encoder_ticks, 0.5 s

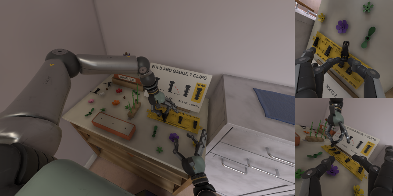R joints 35 44 -112 126 70 -11 82, 431 -24 892, 84 54 2, 46 -75 48, 44, tips 0 -33 145, 23 100 131, 0 29 146, -23 100 131. L joints 96 41 -105 96 -58 18 83, 555 114 885, -2 -43 -90, -41 83 -38, 16, tips 0 18 144, 23 -78 145, 0 -16 146, -23 -77 146. Torso joints 687. Base. Head 23 44. Camera 129 33 1417, 66 28 -70, 39 -92 0
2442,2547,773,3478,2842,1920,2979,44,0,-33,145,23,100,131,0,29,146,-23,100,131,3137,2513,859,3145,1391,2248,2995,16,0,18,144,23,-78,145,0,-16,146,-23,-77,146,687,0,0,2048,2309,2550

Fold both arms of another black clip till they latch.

2442,2549,773,3484,2842,1920,2975,44,0,-32,145,23,102,129,0,29,146,-23,102,130,3192,2240,635,2736,1258,2454,2623,1,0,-4,133,23,-77,145,0,19,127,-23,-77,146,684,0,0,2048,2309,2550
